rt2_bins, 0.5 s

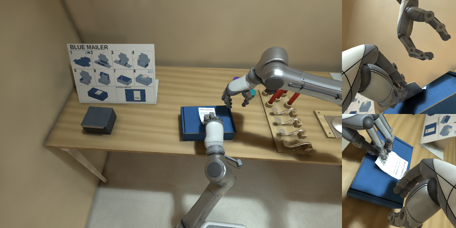R 644 73 151, 2 -26 -97, 13 96 -26, 38, tips 14 23 134, 25 78 136, 6 78 135, -12 79 132. L 575 176 116, 81 9 -57, -57 -7 -82, 0, tips 17 -43 133, 24 -54 135, 7 -56 134, -11 -52 130. Base. Camera 139 299 743, 58 7 -81, 10 -99 -1

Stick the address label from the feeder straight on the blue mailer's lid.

0 130 170 114 157 126 147 160 128 128 128 128 128 128 128 128 128 128 128 128 126 129 123 128 128 133 255 128 128 128 128 128 128 128 128 128 128 128 128 128 128 128
